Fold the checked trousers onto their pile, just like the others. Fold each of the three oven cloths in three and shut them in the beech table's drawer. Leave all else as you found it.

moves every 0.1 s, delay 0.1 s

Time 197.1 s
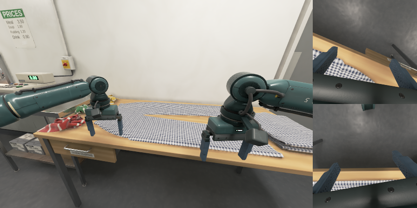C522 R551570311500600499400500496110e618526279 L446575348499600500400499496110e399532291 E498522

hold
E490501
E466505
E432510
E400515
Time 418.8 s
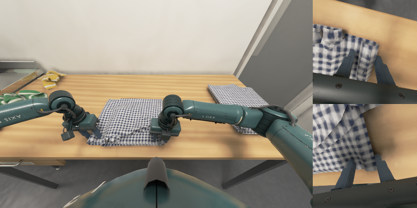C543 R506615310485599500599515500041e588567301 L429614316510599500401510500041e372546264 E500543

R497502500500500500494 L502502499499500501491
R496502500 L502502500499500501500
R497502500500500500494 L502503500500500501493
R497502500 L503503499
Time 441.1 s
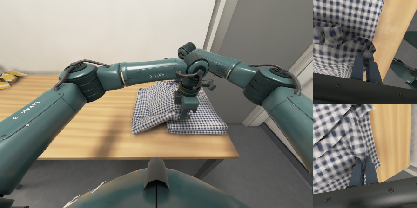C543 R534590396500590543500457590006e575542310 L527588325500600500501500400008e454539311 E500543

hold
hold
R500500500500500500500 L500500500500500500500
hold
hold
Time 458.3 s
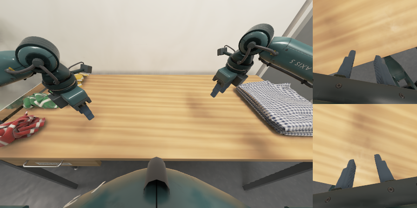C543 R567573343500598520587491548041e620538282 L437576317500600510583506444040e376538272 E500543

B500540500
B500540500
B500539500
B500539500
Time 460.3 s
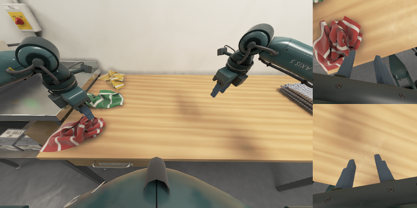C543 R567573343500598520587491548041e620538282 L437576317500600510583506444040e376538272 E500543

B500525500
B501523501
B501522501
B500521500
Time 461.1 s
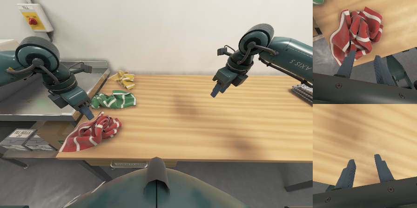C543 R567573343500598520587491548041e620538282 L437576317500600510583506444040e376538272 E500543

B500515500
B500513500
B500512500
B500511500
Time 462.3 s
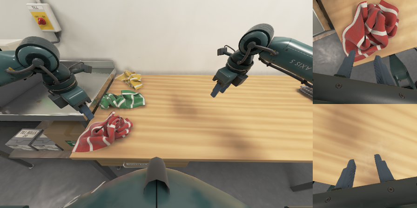C543 R567573343500598520587491548041e620538282 L437576317500600510583506444040e376538272 E500543

hold
hold
hold
R492500499500496500504 L498501499500499500495
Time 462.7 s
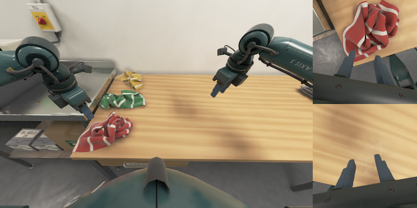C543 R567573343500598520587491548041e620538282 L437576317500600510583506444040e376538272 E500543

R482499499501492499500 L496502498500497500500
R473499499502488498500 L494504496499495500500
R468499498502485498500 L493505495499494499500
R464499498502483498500 L492506495499493499500
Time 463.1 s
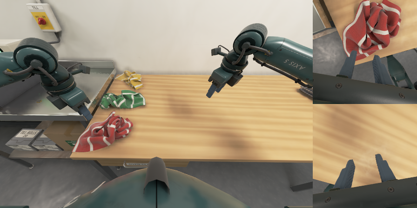C543 R560573342499598521582489556045e617538285 L436577316499600509585505447035e375539271 E500543

R464499498502483498500 L493506495499493500500
R465500498502483498500 L493506495499493500500
R465500498502483498500 L493505495499494499500
R466499499502483498500 L493505495499494499500
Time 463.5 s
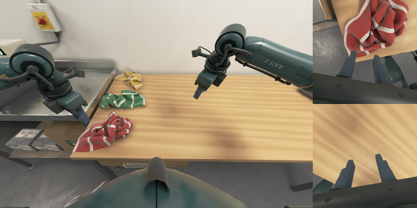C543 R545573342496597523564485575045e610538293 L432579314499600508590504456035e373539267 E500543

R465499499502483498500 L493506495499493500500
R465500499501483498500 L493507496500493500500
R466500499501484498500 L493506496500494500500
R466500499502484498500 L493506495499494499500
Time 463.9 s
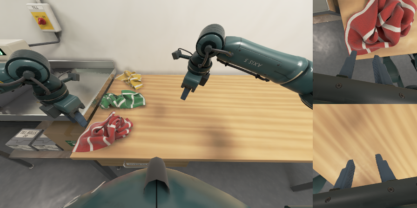C543 R530573341493597524543481588045e601537300 L429582312500600507594503465035e371540263 E500543

R466500499502483498500 L494507495499493499500
R467500499502483498500 L494507496499493500500
R466500499502483498500 L494507496499493500500
R467500500502483498500 L493507496499494500500
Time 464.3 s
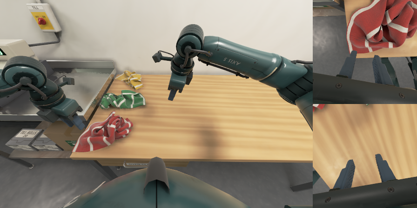C543 R516573341491596525519478596045e590537305 L427585310500600506597502474035e370541259 E500543

R466500500502483498500 L493507495499494500500
R467501500503483498500 L494507495499493500500
R468503500503484498500 L494507495499493499500
R467504500502483499500 L494508496500494499500
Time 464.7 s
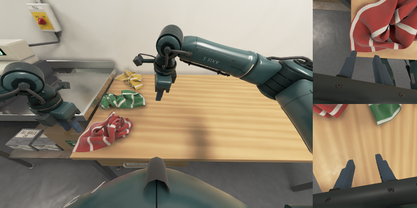C543 R502573341488596525494474596045e579536309 L424588308500600504599501484035e369541256 E500543

R467505500502483499500 L494508496500494500500
R468506500503483498500 L495508496499493500500
R469507501503484498500 L495508495499493500500
R468508501502484499500 L494508495499494500500
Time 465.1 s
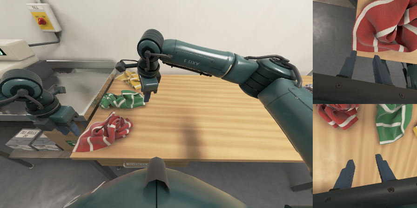C543 R487575341484596525469472591045e568536312 L421591306500600503600500494035e368541252 E500543

R468509501502483499500 L494509496499494500500
R468509501503483498500 L494509496499493500500
R469510501503483498500 L495509496499493500500
R469511501503484498500 L495509496499494500500
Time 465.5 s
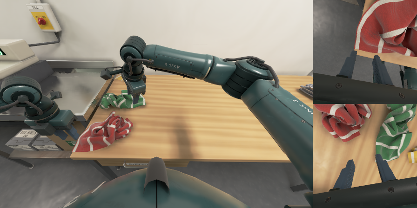C543 R474579341480595523447470579045e556537312 L419595304500600502600500504035e367542249 E500543

R470511501502484498500 L495509496499493500500
R469511501502483499500 L495509496499493500500
R471511501503484499500 L495509496500494500500
R477509501502487499500 L496507497500495500500
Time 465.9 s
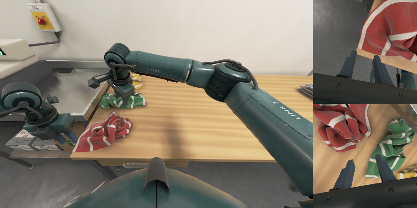C543 R460583342478595521429469563045e545539311 L417599303500600500599500514035e367542246 E500543

R484507501501491499500 L498505497500496500500
R492503501501496500500 L499503499
hold
hold
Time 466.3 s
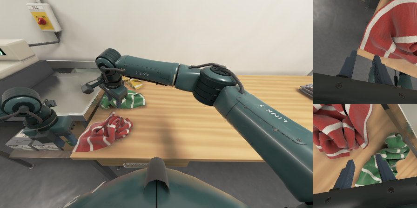C543 R453587342476595520420469552045e537540309 L416601301500600500598500519035e367542245 E500543

R500500500500500500500
R500500500
R500501500500500500497
R498504500499500501500 L501502500500501500500
R495508500498499501500 L501504501499502500500
R492513501497499502500 L501508501499503501500
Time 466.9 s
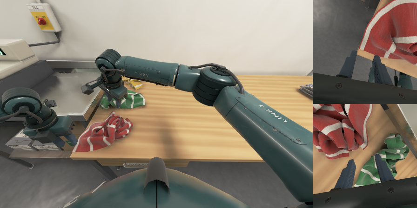C543 R453587342475595520420469552042e537541309 L416602302500600500598500519035e367542245 E500543

R491516501497499502500 L500510501500504501500
R491518500496499502500 L501510500500504501500
R491518501496499502500 L500510500500504501500
R492519501 L500511501
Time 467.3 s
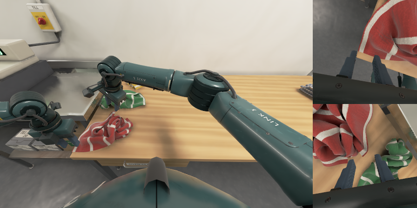C543 R449593343473595515420469552042e534544308 L416605302499600500599501514035e367543246 E500543

R493519502499500501500 L500511500500501500500
R493519502 L500510500
R495518503 L500510500
R496515502 L500509500
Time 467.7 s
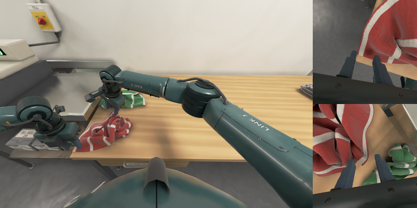C543 R446601343471595512420469552042e530549306 L416610302498600500599502511035e367544247 E500543

R497510501 L500506500
hold
L500501500
hold
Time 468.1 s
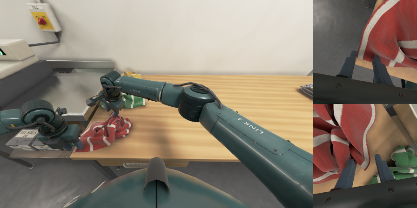C543 R445606344471595512420469552042e528551305 L416613302498600500599502511035e367544248 E500543

hold
R500500500500500500487 L500500501
R499500499500500500474 L500501502
R499500498 L500502502
R499500498
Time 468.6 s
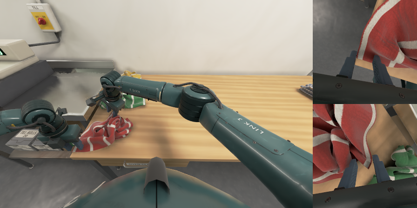C543 R444606344471595512420469552028e528551305 L416613303498600500599502511035e367544248 E500543

R499500499
hold
R500500500500500500492
R500500500500500500492
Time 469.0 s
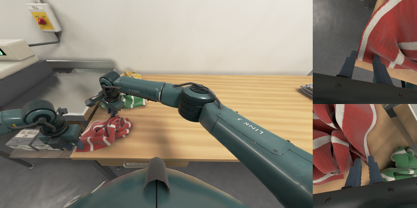C543 R444606343471595512420469552016e528551305 L416613303498600500599502511035e367544248 E500543

hold
R500500500500500500495
hold
hold
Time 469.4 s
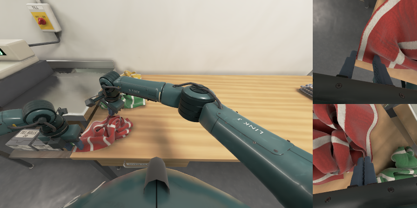C543 R444606343471595512420469552002e528551305 L416613303498600500599502511035e368544248 E500543

hold
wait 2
L500501501
L500502501
L500503500
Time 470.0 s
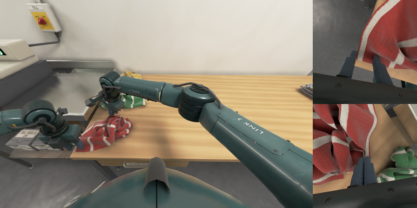C543 R444606343471595512420469552002e528551305 L416613303498600500599502511035e368545248 E500543

L500503499
L500503500
L500503500500500500497
hold
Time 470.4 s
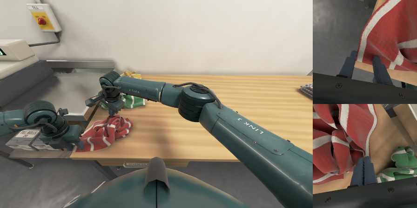C543 R444606343471595512420469552002e528551305 L416614303498600500599502511035e367545249 E500543

L500503499499500500497
L501503500
L501502500500500501497
hold
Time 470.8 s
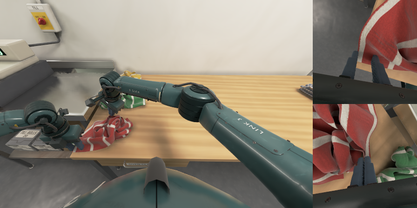C543 R444606343471595512420469552002e528551305 L416614303499600500599501511029e368545249 E500543

L501503499500500500497
hold
L501502500499500500497
L502502500
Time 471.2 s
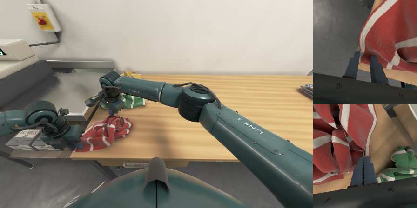C543 R444606343471595512420469552002e528551305 L417614303499600500599501511023e368545249 E500543

L502503500500500501497
hold
L501502499500500500497
L502502499
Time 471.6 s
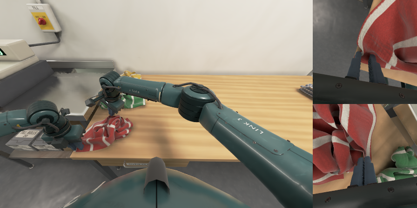C543 R444606343471595512420469552002e528551305 L417614303498600500599502511017e368545250 E500543

L502503499499500500493
L503503500499500500493
L503502500
L503502500500500500495
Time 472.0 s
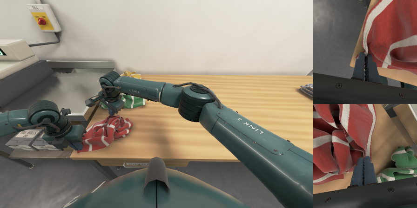C543 R444606343471595512420469552002e528551305 L418614303498600500599502511004e368545251 E500543

hold
hold
hold
hold
R503492500500501500500 L502494501500502499500
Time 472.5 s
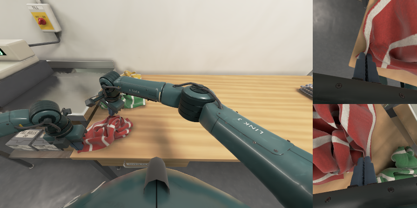C543 R444606343471595512420469552002e528551305 L419614303498600500599502511002e368546251 E500543

R506484499500503500500 L503484502501504497500
R510475498500506500500 L504472504503507496500
R513469497500508500500 L505465505504509495500
R516467498500509500500 L506462506505511496500
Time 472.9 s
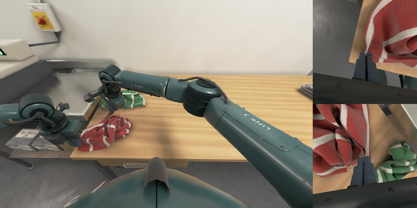C543 R447598343472595514424469557002e531548307 L420606305503600503600497503002e368544249 E500543

R518469498501509499500 L507464507506513498500
R521469498501510500500 L508465507506514499500
R523470497501511500500 L508467507506514500500
R525470496501511500500 L509467508506515500500
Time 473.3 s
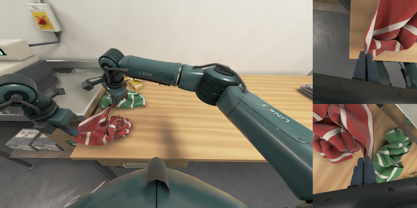C543 R456585342474595520433468567002e540540310 L423590307507599511599495484002e367542248 E500543

R526471496501510500500 L510468508506515499500
R527471496501510500500 L510468509506514499500
R528470496501511500500 L511468509507514500500
R528471497501511500500 L512468508507515500500
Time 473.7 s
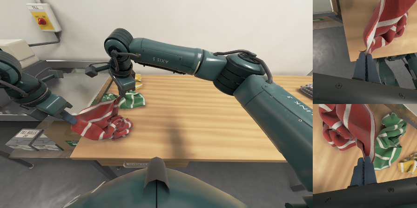C543 R467572340477594525444466576002e550533312 L428576311510598518593497463002e368540251 E500543

R528471497501511500500 L512468508506515500500
R527471497501510501500 L512469509506514500500e505491514
R527470497502509501500 L513469509507513501500
R527471497503509501500 L514468509509512503500
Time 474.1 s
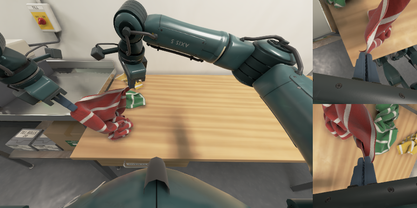C543 R479559339480593531457464583002e560526311 L433562314514596525583503444002e370538257 E500543

R526471497504509502500 L516468510509512504500
R526471498505508502500 L517468510509512504500
R526471498504508502500 L518469510509511504500
R526470498504508502500 L518469510509511504500
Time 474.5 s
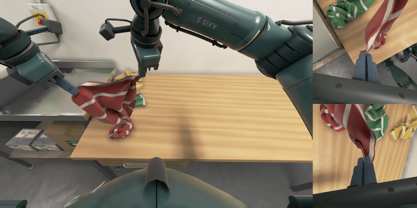C543 R490547337482590539468457585002e569520309 L440548318514593535571515431002e373533266 E500543

R526470497504508502500 L519469511509512504500
R526470497504509502500 L520469511509512504500
R527470498504509502500 L520468511509511504500
R526470498504508502500e519483487 L520468510509511504500
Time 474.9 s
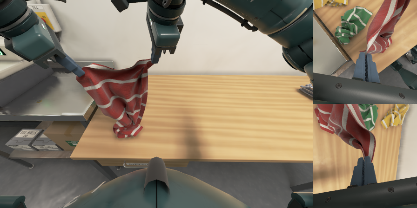C543 R501534336485587546481452585002e578514305 L448535323515588544557529423002e379528276 E500543

R525470499505508502500e518480484 L520469510509511504500e516481514
R525468499506508502500e517482484 L520468511509510505500e515473509
R524469499506507502500e517482483 L519468511510509506500e516473507
R524468499507506502500e518480480 L519467511510509507500e518476509
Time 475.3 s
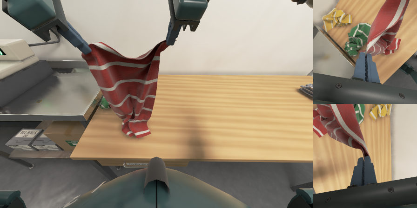C543 R512520336488583554492445583002e585507299 L457521327516583553543543420002e387519282 E500543

R524468499507506502500e517483481 L519468511510508507500e518476506
R524467500507505502500 L519467511510507507500e518473502
R523467500507505502500 L519467511510507507500e519476503
R523466500508506502500 L520467511510508507500e521479505
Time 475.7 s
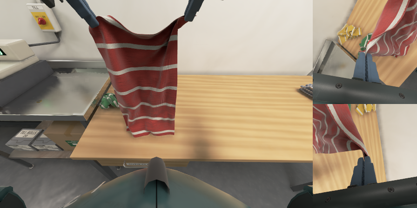C543 R522506336490577563500437577002e592500292 L465507332514576563528558423002e394508285 E500543

R522468500508506502500e512485480 L520468511509508507500
R518475500506504501500e510486481 L515475509508506505500
R512482500504503501500 L510483506506504503500
R505491501 L505491503
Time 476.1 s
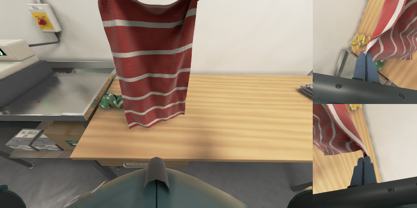C543 R531494336493570571507429571002e597495284 L472495336514570570515569429002e403500287 E500543

R501497501501501500500
hold
hold
hold
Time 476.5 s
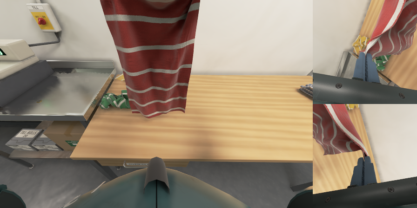C543 R532493336494569572508429570002e597494283 L473493336515569571514570430002e404499287 E500543

R500500500
hold
hold
hold
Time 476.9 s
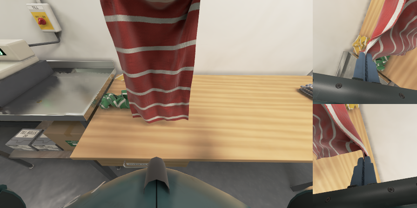C543 R532493336494569572508429570002e597494283 L473493336515569571514570430002e404499287 E500543

hold
hold
hold
hold
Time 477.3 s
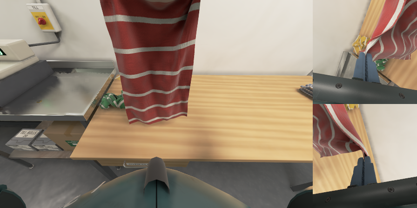C543 R532493336494569572508429570002e597494283 L473494336515569571514570430002e404499287 E500543

hold
hold
hold
hold
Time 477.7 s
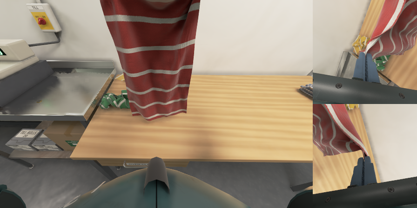C543 R532493336494569572508429570002e597494283 L473494336515569571514570430002e404499287 E500543

hold
hold
hold
hold
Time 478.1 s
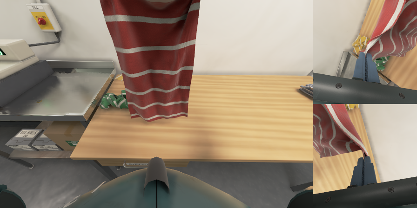C543 R532493336494569572508429570002e597494283 L473494336515569571514570430002e404499287 E500543

hold
hold
hold
hold
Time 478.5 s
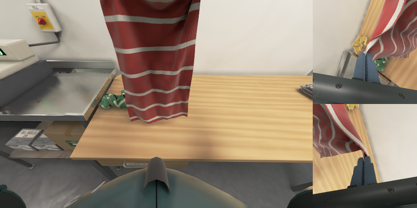C543 R532493336494569572508429570002e597494283 L473494336515569571514570430002e404499287 E500543

hold
hold
hold
hold
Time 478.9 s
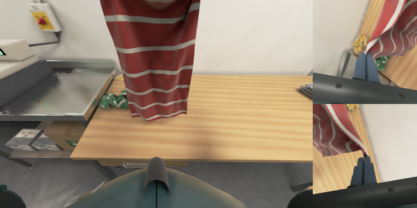C543 R532493336494569572508429570002e597494283 L473494336515569571514570430002e404499287 E500543

hold
hold
hold
hold
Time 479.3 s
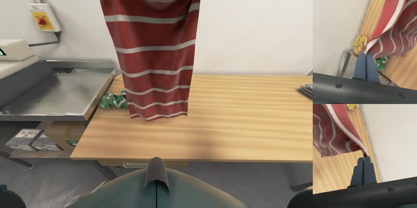C543 R532493336494569572508429570002e597494283 L473494336515569571514570430002e404499287 E500543

hold
hold
hold
hold
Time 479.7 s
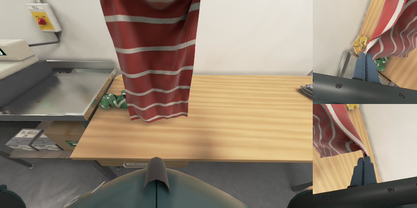C543 R532493336494569572508429570002e597494283 L473494336515569571514570430002e404499287 E500543

hold
hold
hold
hold
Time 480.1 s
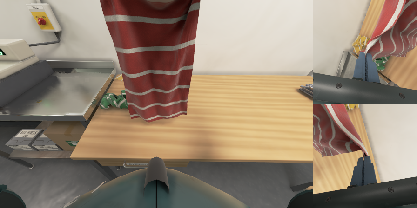C543 R532493336494569572508429570002e597494283 L473494336515569571514570430002e404499287 E500543

hold
hold
hold
hold
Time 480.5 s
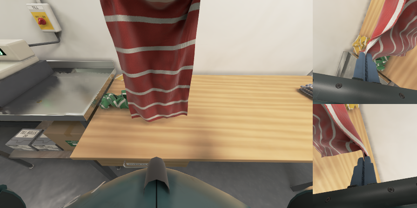C543 R532493336494569572508429570002e597494283 L473494336515569571514570430002e404499287 E500543

hold
hold
hold
hold
